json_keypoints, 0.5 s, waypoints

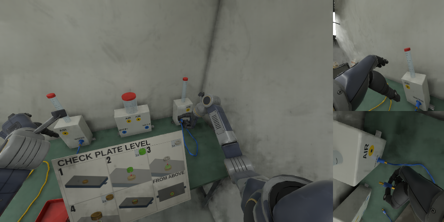R 603 -252 107, 38 84 -38, 0 -41 -91, 3, tips 17 34 106, 18 58 108, 7 46 62, -11 43 55, -22 42 51. L 562 329 279, 67 14 -73, -47 -67 -57, 96, tips 15 12 123, 21 -106 124, 4 -106 125, -13 -107 122, -28 -104 102. Base. Camera 117 -26 595, 76 -24 -61, -30 -95 0
{"right": {"points": [556.9, -352.8, 152.8, 602.9, -247.0, 117.7, 602.8, -256.3, 97.0], "thumb": [17.3, 34.0, 105.9], "index": [18.4, 57.8, 107.6], "middle": [6.6, 45.6, 62.5], "ring": [-10.6, 43.0, 55.5], "little": [-21.9, 42.4, 50.7]}, "left": {"points": [481.2, 311.5, 366.3, 534.5, 289.9, 246.0, 589.4, 367.6, 312.4], "thumb": [15.0, 12.0, 123.1], "index": [21.1, -105.7, 124.2], "middle": [4.0, -106.2, 125.3], "ring": [-12.6, -106.9, 121.5], "little": [-28.2, -104.4, 102.2]}, "base": [0.0, 0.0, 0.000]}

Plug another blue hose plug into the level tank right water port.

{"right": {"points": [543.7, -216.2, 115.9, 589.5, -110.9, 79.6, 589.5, -119.1, 61.4], "thumb": [18.5, 43.2, 101.7], "index": [20.4, 47.7, 101.6], "middle": [6.6, 45.6, 62.6], "ring": [-10.8, 43.1, 55.0], "little": [-21.4, 42.4, 50.8]}, "left": {"points": [481.0, 312.1, 366.2, 534.2, 290.5, 245.9, 589.2, 368.1, 312.3]}}
